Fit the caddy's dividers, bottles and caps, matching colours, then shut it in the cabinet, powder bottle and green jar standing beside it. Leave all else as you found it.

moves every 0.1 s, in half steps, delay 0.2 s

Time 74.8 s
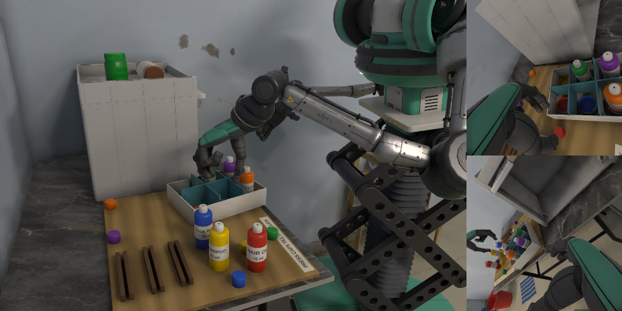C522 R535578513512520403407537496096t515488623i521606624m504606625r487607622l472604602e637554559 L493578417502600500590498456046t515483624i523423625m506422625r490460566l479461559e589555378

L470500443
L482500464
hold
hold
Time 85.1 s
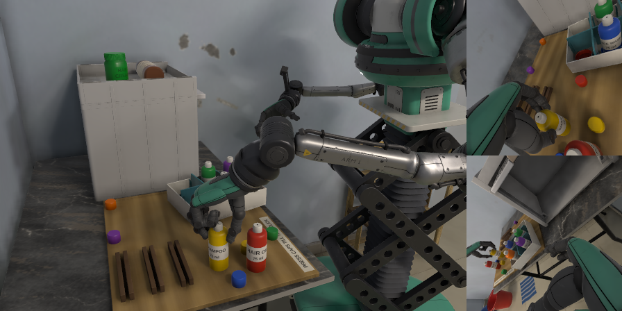C522 R535578513512520403407537496096t515488623i521606624m504606625r487607622l472604602e637554559 L494592386502600500590498456030t515474624i524429625m507429625r490459564l479461557e597550371

Lt501482495l500500498
Lr499500497l500500498
L500494500i499510498l500500498
L500474500r500499497l500499498
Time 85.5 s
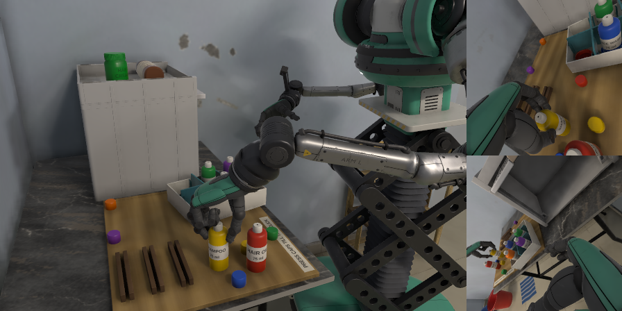C522 R535578513512520403407537496096t515488623i521606624m504606625r487607622l472604602e637554559 L494592386502600500590498456028t515474624i524431625m507430625r491459560l479460554e597550371

L499448502
L498420506
L494406518r500499499l500499499
L483426550
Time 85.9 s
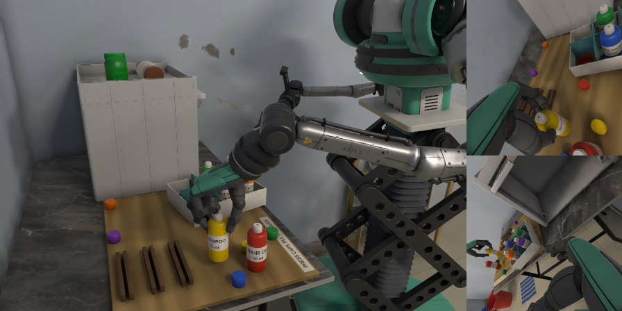C522 R535578513512520403407537496096t515488623i521606624m504606625r487607622l472604602e637554559 L493585386501600500590499456028t515474624i524431625m507430625r490459557l479460552e596549370

L471460583
L464484600r499499499
L463494604
L464498605
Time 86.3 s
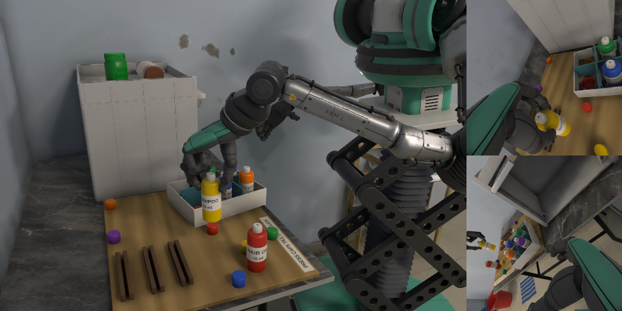C522 R535578513512520403407537496096t515488623i521606624m504606625r487607622l472604602e637554559 L489572398502600499590498456028t515474624i524431625m507430625r490458557l478459551e589547370

L464500605
L462500606
L462498606
L463498604
